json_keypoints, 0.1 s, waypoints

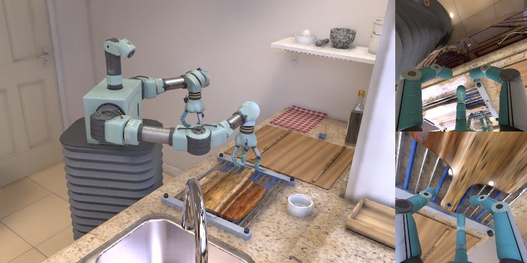R 590 -40 321, 0 0 -100, -88 47 0, 60, tips 0 -60 146, 24 14 147, -23 13 146. L 353 156 380, 3 -3 -100, 43 90 -2, 34, tips 0 25 133, 22 -13 133, -21 -12 132. Base. Camera 533 -1488 1128, -9 90 -42, 99 11 2
{"right": {"points": [589.9, -40.0, 440.8, 624.8, -59.0, 320.8, 554.5, -21.3, 320.9], "thumb": [0.0, -59.7, 146.5], "index": [23.5, 13.7, 147.2], "middle": [-23.2, 13.3, 146.2]}, "left": {"points": [349.3, 160.4, 499.4, 364.5, 180.6, 379.1, 341.5, 131.9, 380.1], "thumb": [0.0, 24.9, 132.8], "index": [22.2, -12.6, 132.7], "middle": [-21.1, -12.2, 132.4]}, "base": [0.0, 0.0, 0.000]}

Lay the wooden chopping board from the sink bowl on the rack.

{"right": {"points": [589.8, -40.6, 443.0, 624.4, -59.5, 322.9, 554.2, -21.8, 323.2], "thumb": [0.0, -60.6, 146.7], "index": [22.6, 13.8, 146.2], "middle": [-23.3, 13.2, 146.2]}, "left": {"points": [349.9, 160.2, 499.3, 365.0, 180.5, 378.9, 341.9, 131.6, 379.9], "index": [22.1, -12.5, 132.8], "middle": [-21.5, -12.7, 132.1]}, "base": [0.0, 0.2, 0.001]}
